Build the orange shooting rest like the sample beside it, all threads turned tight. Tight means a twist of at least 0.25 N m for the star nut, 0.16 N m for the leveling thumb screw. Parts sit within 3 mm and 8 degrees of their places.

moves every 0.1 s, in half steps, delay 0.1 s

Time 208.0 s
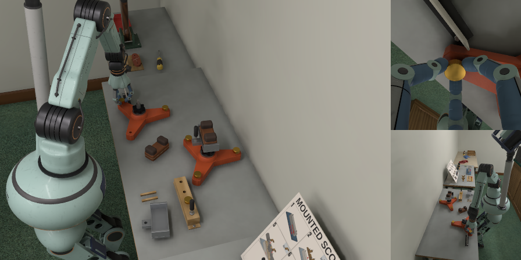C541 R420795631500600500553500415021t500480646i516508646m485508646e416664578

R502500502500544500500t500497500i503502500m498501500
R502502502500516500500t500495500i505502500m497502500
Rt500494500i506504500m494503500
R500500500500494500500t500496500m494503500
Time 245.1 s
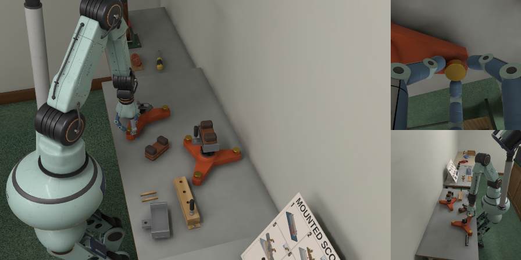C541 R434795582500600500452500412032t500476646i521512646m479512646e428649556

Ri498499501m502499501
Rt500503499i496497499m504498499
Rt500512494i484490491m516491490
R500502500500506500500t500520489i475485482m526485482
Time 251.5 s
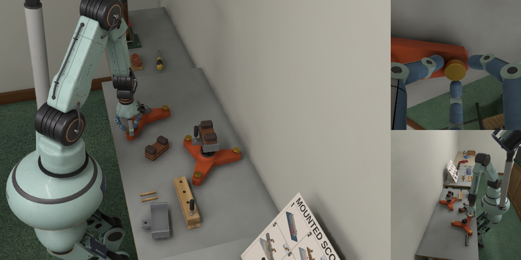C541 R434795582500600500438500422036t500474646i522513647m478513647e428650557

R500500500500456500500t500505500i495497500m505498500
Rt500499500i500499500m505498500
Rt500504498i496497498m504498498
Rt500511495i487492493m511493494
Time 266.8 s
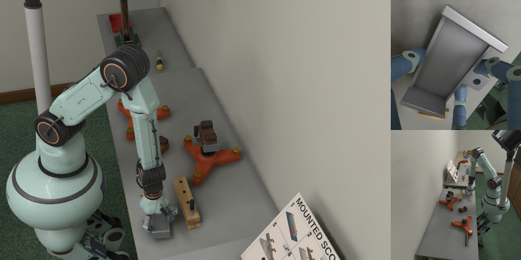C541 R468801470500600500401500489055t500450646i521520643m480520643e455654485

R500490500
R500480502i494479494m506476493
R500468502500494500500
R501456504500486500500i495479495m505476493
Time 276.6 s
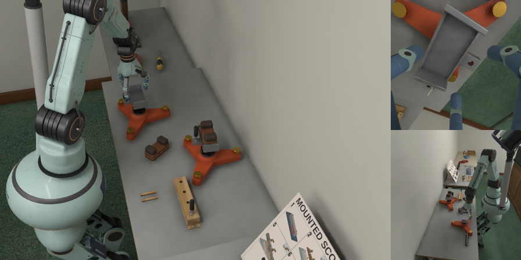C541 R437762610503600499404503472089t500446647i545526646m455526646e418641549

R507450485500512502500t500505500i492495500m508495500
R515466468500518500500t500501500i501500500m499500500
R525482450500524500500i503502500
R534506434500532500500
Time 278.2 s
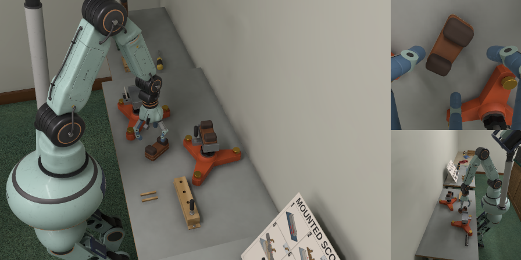C541 R460785562500600500421500561087t500449647i545526646m455525646e435643537

R500506500500500500500
hold
hold
R504512501
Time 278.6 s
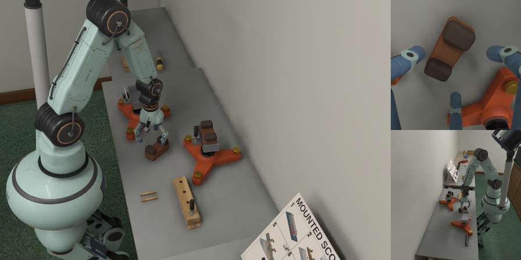C541 R460787562500600500421500561087t500449647i545526646m455525646e437644538

R505524503500502500500
R504538503
R502548502
R500546500
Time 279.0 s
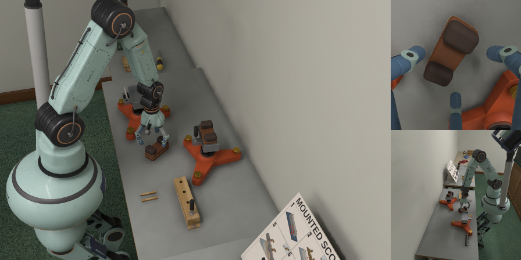C541 R461792563500600500422500562087t500449647i545526646m455525646e441648541

R500538500
R500530500
R500522500
R500512500
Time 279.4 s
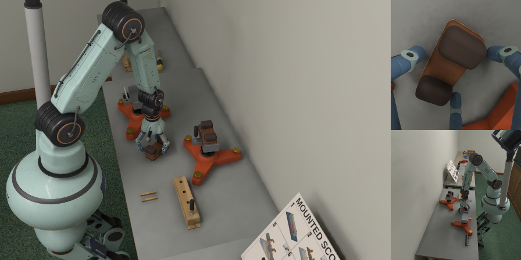C541 R461801563500600500422500562087t500449647i545526646m455525646e446654546

hold
hold
Rt500506500i495497500m506497500
Rt500512500i490494500m511494500
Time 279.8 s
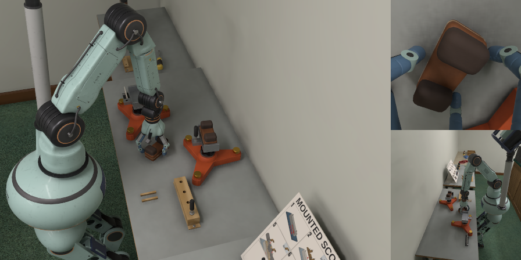C541 R461802563500600500422500562087t500449647i545526646m455525646e447655547

Rt500512500i490494500m511494500
Rt500512500i490494500m510494500
Rt500501500i497498500m503499500
R500500500t500509498i489493497m511493497
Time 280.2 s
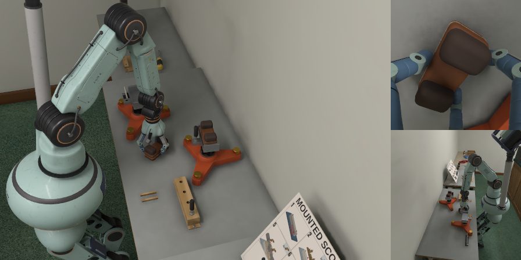C541 R461802563500600500422500562065t500459647i535521647m465521647e447655547

Rt500519494i478486492m522486491
Rt500527491i471482487m529481487
Ri477483489m523482489
Rt500530490i478482489m523482489
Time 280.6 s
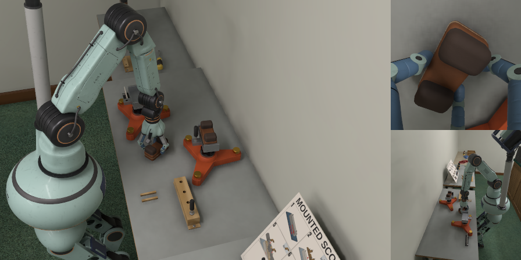C541 R461802563500600500422500562050t500460647i522519644m477519644e447655547

Ri483483491m519481490
Rt500529490i484482491
Ri483483490m517483490
R500498500t500528491i484484491m515483491
R500490500
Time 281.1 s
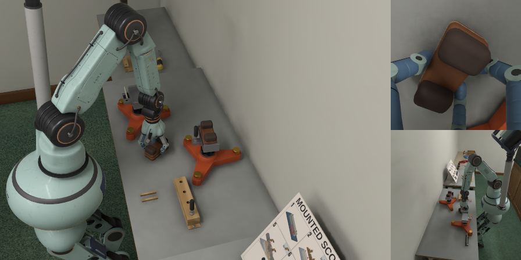C541 R461802563500600500422500562046t500460647i520519643m481519643e447655547

R500480500t500527492i486484492m514484492
R500464500500498500500t500526492
R498450500500492500500i487485492m513484492
R497432505500482500500
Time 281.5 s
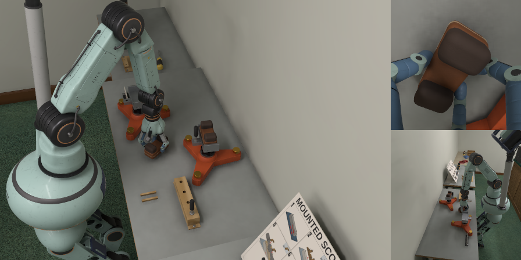C541 R461798563500600500421500562046t500460647i519519643m482519643e445652545

R496416511500474500500
R489400522500466500500
R483394535500460500500
R475394552500456500500
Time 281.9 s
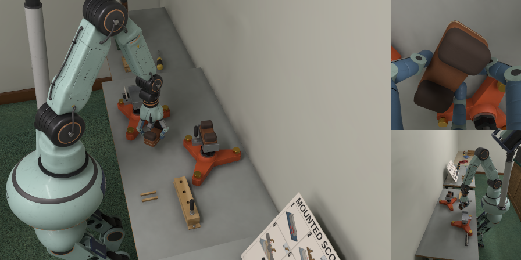C541 R459781565500600500411500546046t500460647i519519643m481519643e433641536

R468402567500454500500
R463418582500454500500t500525492i488485493m512484492
R456434595500454500500
R452456602500456500500
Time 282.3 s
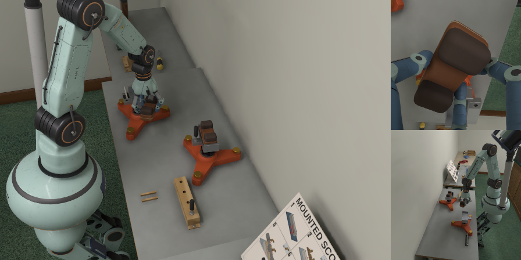C541 R453760579500600500401500514046t500460647i519519643m481519643e420634530

R450474604500458502500
R454492595502462502500
R461506582502468500500
R473518560502478500500
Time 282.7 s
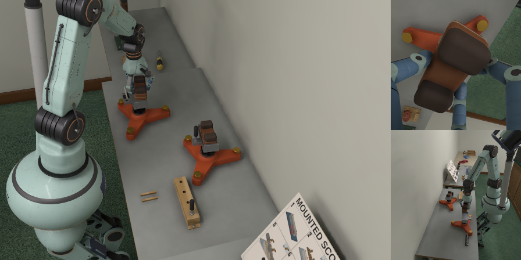C541 R442754600500600499401500483046t500460647i519519643m481519643e418636538

R481524541502488500500
R492526521502494500500
R497524505
R500514498
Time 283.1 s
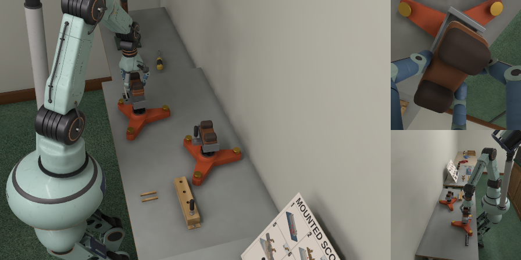C541 R438759610500600500404500471046t500460647i519519643m481519643e418640547

hold
hold
hold
R502500500
R504504503
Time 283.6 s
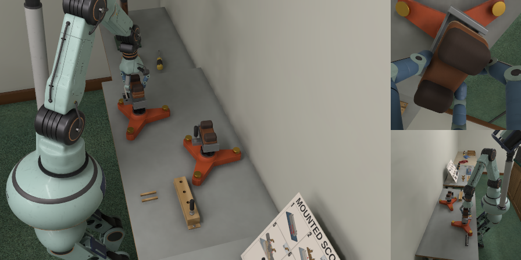C541 R438761610500600500404500471046t500460647i519519643m481519643e419641548

R504506503
R502508500
R500510500
R500510500
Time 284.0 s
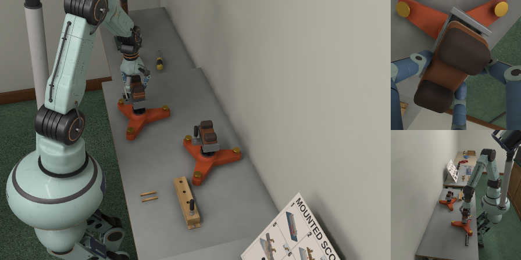C541 R439763610500600500404500471046t500460647i519519643m481519643e420641549

R500508500
R500508500
R500508500
R500508500
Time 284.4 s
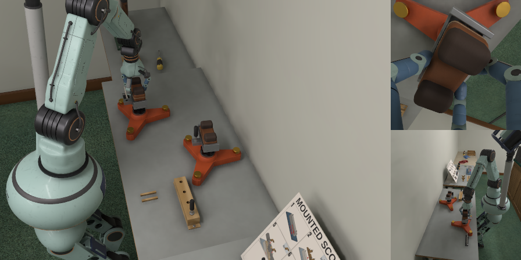C541 R439765610500600500404500471046t500460647i519519643m481519643e420642550

R500508498
R500510498
R500510500
R500508502
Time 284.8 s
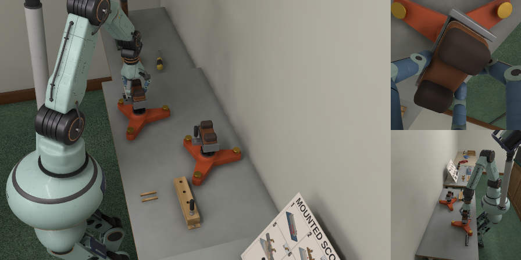C541 R439767610500600500404500471046t500460647i519519643m481519643e421643551

R500508500t500526492i488484493m512483492
R500508500
R500506500
R500502500
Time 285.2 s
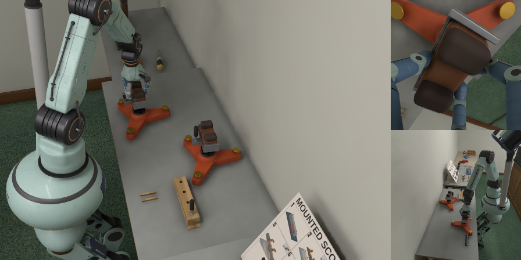C541 R439770610500600500404500471046t500460647i519518643m481519643e421644553

hold
hold
hold
R500500500t500513497i493492497m507492497
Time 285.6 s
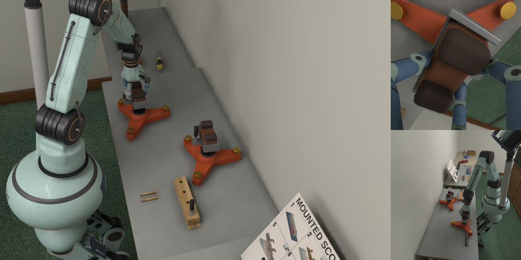C541 R439770610500600500404500471046t500460647i519518643m481519643e421644553

Rt500500499i499500500m501500500
Rt500498500i502501500m498501500
Rt500496500i504502500m496502500
Rt500491500i515506501m484506501
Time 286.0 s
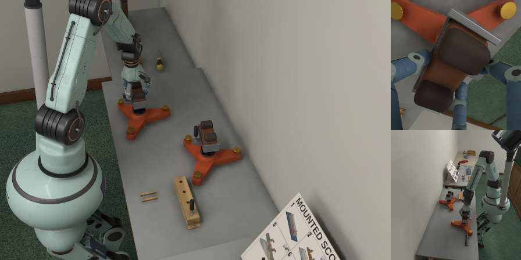C541 R439770610500600500404500471050t500457647i520520644m480520644e421644553

Rt500485500i524509502m475510502
Rt500491500i520505502m479505502
Rt500499500m488502501
Rt500504500
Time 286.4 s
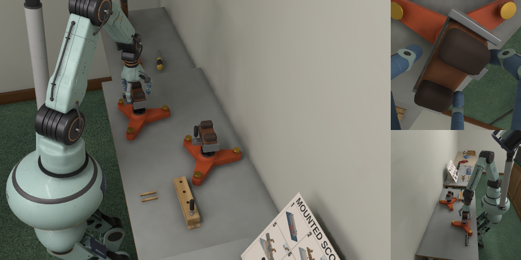C541 R439770610500600500404500471087t500445647i542527646m458527646e421644553

Rm499499500
Rm499499500
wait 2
R500488500
R500472500t500506500i495496501m505497501
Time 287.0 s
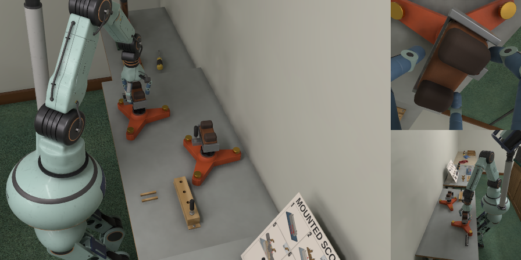C541 R439770610500600500404500471086t500448647i544526646m456526646e421644553

R498454500t500512500i490493501m511494501
R500440498500502500500t500512500i490493500m511494500
R504424489500506500500t500512500i490494500m510494500
R511416478498510500500t500512500i489494500m511494500
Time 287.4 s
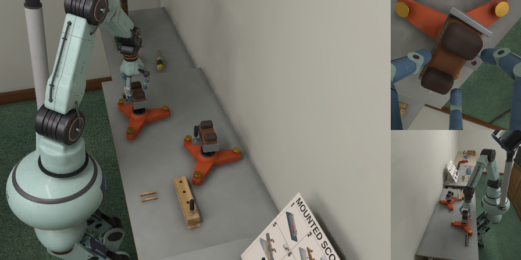C541 R439761610500600501404500472067t500458647i536521647m464521647e419641548

R521420459498514500500t500512500i489494500m511494500
R530428443500518502500t500512500i489494500m511494500
R540440423500522502500t500505498i495497498m505497498
R548452408498524500500t500512496i485492494m515491494
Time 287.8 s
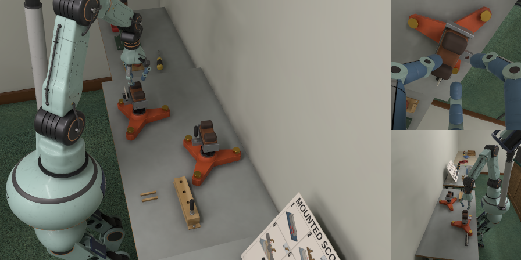C541 R443744602500600501402500482039t500473647i524514647m476514647e416634534

R549466400498524500500t500503499i496498499m504497499
R550478396498524500500t500509498i490494496m511494496
R552488394498524500500t500496502i505503503m495503503
R552496394498524500500t500496502i505502503
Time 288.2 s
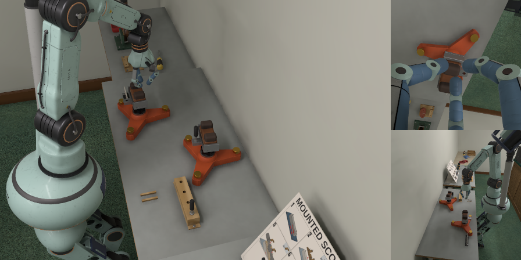C541 R453736581500600501400500500020t500481645i515509644m485509644e411630518

R553504392498524500500
R551508392498524500500
R550512394498524498500
R551516392498524498500
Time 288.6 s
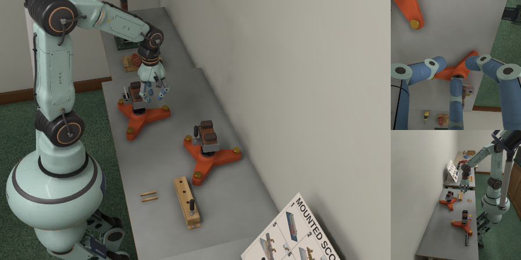C541 R464736558499600501402499518029t500477646i520511647m481511646e406629511

R549520392496524499500
R549524392496524499500
R548528394498524500500
R548530394498524500500
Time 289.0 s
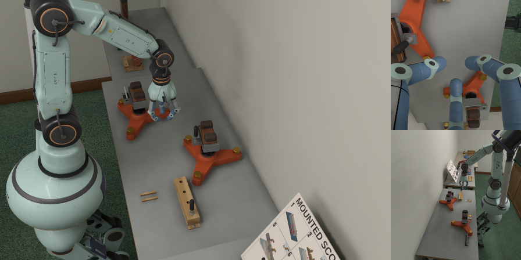C541 R474740535499600501406499535030t500477647i520511647m480512647e407629511

R547534393496524499500
R547538393496524499500
R547540393498524498500
R544544397498524498500
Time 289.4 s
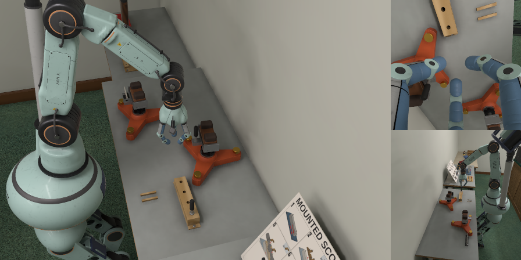C541 R484746513499600501414499552030t500477647i520511647m480512647e416630511

R541548398496524499500
R541554400498524500500
R537558410498522500500
R531560421498518500500
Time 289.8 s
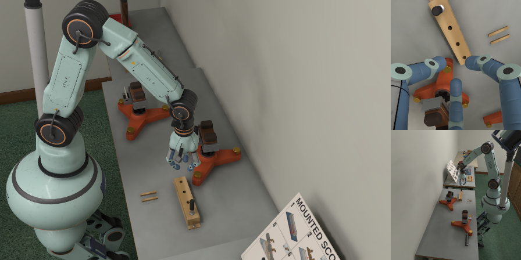C541 R493756491500600501425499566030t500477647i520511647m480512647e431635506

R522558441498512500500
R516554460498508500500
R508544479498506498500
R501532494
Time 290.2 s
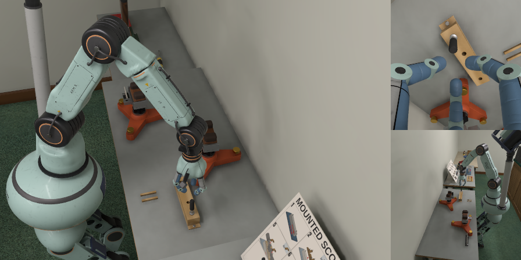C541 R498768478499600501432499573030t500477647i520511647m480512647e443642499

R500518500498500500500
hold
hold
hold
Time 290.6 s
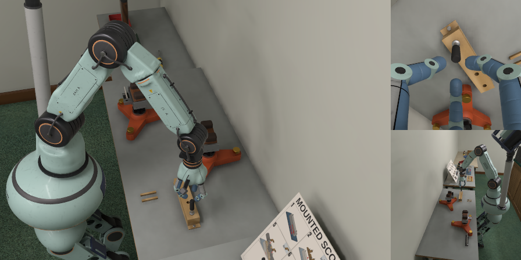C541 R498772477500600500433500574030t500477647i520511647m480512647e446644498

R500510500
R500522500
R500532500
R500538500
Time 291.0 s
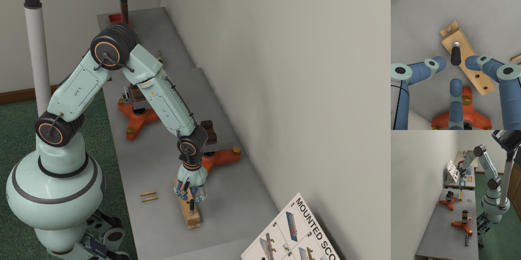C541 R498776477500600500433500574030t500477647i520511647m480512647e447645497

R498536500
R500530500
R500524500
R500518500
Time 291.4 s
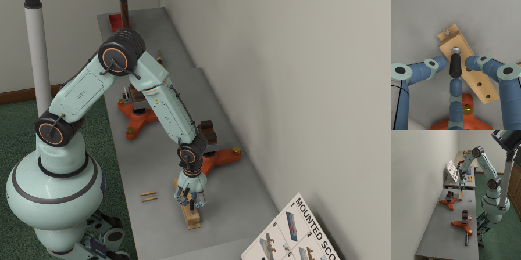C541 R498783477500600500433500574030t500477647i520511647m480512647e452649496

hold
R500502500
hold
Rt500505500i495498500m504497500
hold
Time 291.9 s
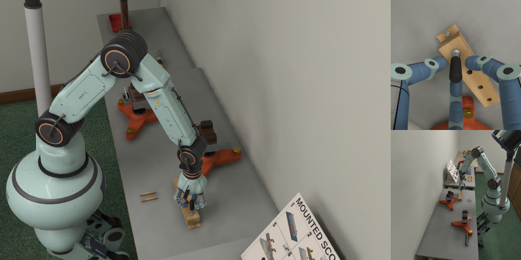C541 R498784477500600500433500574030t500477647i520511647m480512647e453650495

Rt500505500i495498500m504497500
Rt500505500i495497500m505497500
Rt500505500i495497500m505498500
Rt500505500i495497500m505498500
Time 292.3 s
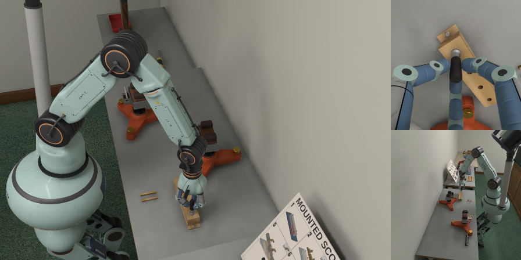C541 R498784477500600500433500574016t500484647i514508647m486508647e453650495

Rt500501500i499499500m505497500
Rt500504498i493496496m506496497
R500502500t500514493i482489488m517490489
Rt500519490i477487484m521488485
Rt500518490
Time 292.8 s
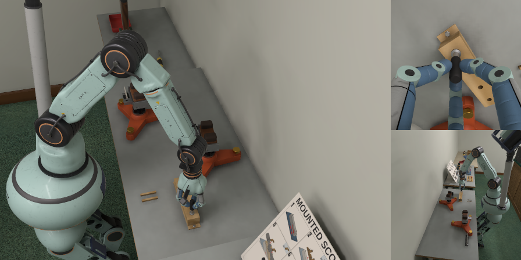C541 R498784477500600500433500574011t500486647i512507647m489506647e453650495

hold
hold
R500490500t500516491
R500478500
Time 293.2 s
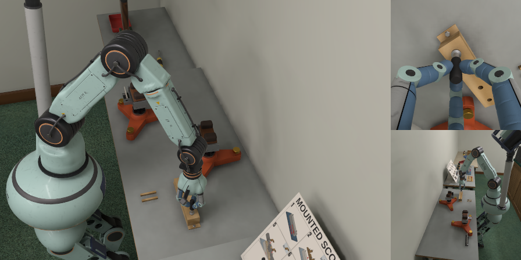C541 R498785477500600500433500574010t500487646i511507646m489506646e453650495

R500466500
R499458504500502500500
R494448517500504500500
R488440536500506500500
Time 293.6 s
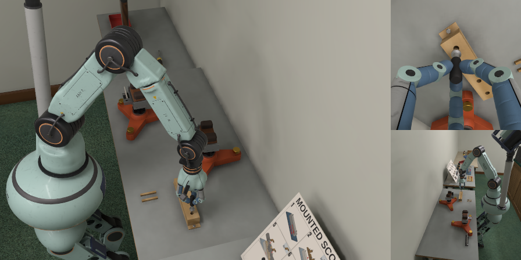C541 R498778477500600500433500574010t500487646i511507646m489506646e449647497

R480434559500512500500t500519489i476485483m522486483
R474432578500516500500t500521487i474484480m525485480
R469434590502518500500t500523486i472482478m527484478
R463436599502520502500
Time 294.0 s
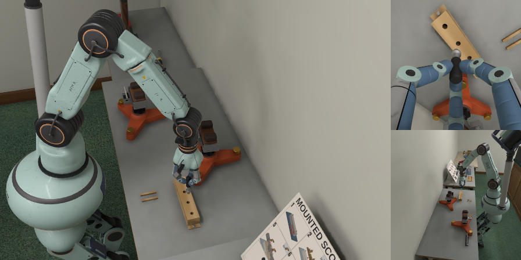C541 R494764489501600499439501580009t500487646i511507646m490506646e437638504

R461442602502522502500
R460446604502522500500
R458448606502522500500
R453452607502522502500
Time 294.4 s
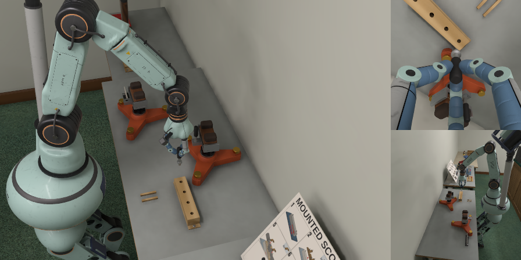C541 R486751510501600499453501588009t500487646i511507646m490506646e421632511

R452456606502522502500
R452458606504520501500
R449460608504520501500
R445464607502522502500
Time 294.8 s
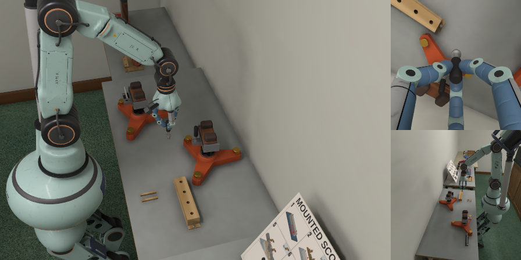C541 R476741533501600499467501595009t500487646i511507646m490506646e408629512

R443468609502522502500
R443472609504520501500
R441476608504522503500
R439478608502522502500
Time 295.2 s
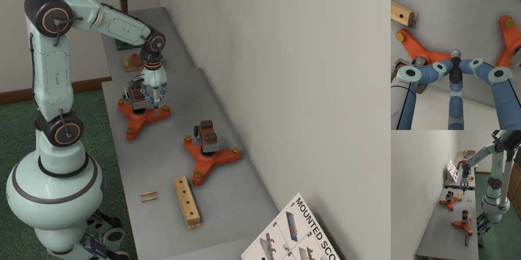C541 R464734556501600499483501598009t500487646i511507646m490506646e404628510

R437486608502520502500
R433492607504520503500
R431500606504522503500
R430510604502522502500
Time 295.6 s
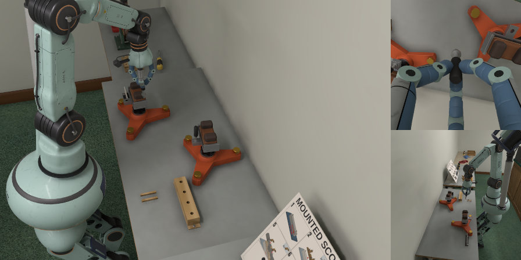C541 R451731578500600499498501600009t500487646i511507646m490506646e408629514

R430526600502522502500
R436540593502520500500
R448556573502518500500
R458568555502516502500
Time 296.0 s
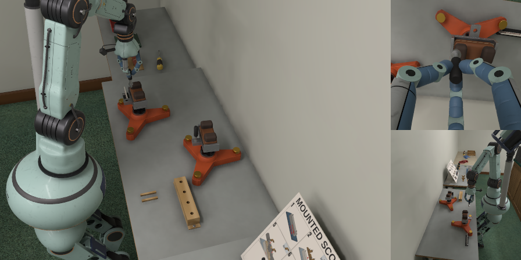C541 R436735599501600499514501599009t500487646i511507646m490506646e411632527

R474572536502510502500
R488568520502506500500
R496554507502504500500
R498536502
